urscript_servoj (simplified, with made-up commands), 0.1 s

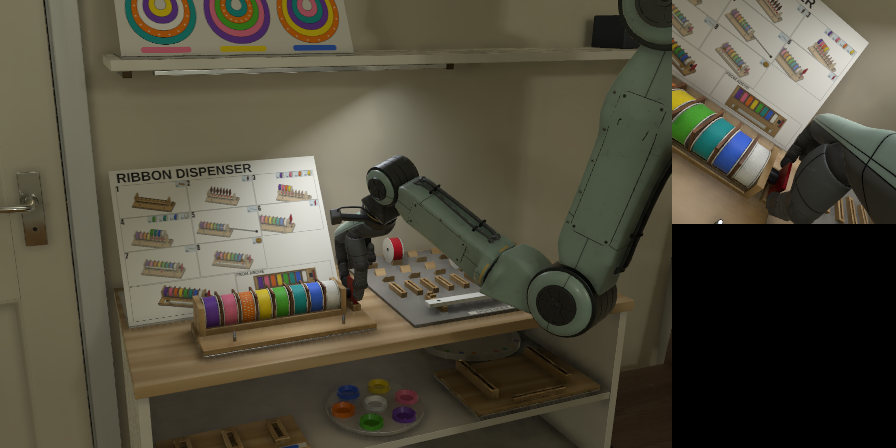R joints -8 8 108 -16 -82 25, 619 40 59, 1 1 -100, 94 -33 1, 24, tips 19 27 149, 20 85 150, 8 54 76, -13 52 67. Torso joints 672. Base. Camera -320 851 542, 74 -61 -28, -64 -77 0
servoj([-0.1426, 0.1434, 1.8888, -0.2755, -1.4374, 0.4333])
rq_move(203)
set_thumb([0.019, 0.027, 0.149])
set_index([0.020, 0.085, 0.150])
set_middle([0.008, 0.054, 0.076])
set_ring([-0.013, 0.052, 0.067])
set_torso([0.672])
set_base([0.000, 0.000, 0.0000])

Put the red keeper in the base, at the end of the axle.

rq_move(200)
set_index([0.020, 0.086, 0.150])
set_middle([0.008, 0.054, 0.077])
set_ring([-0.013, 0.052, 0.068])
set_base([0.000, 0.000, -0.0006])
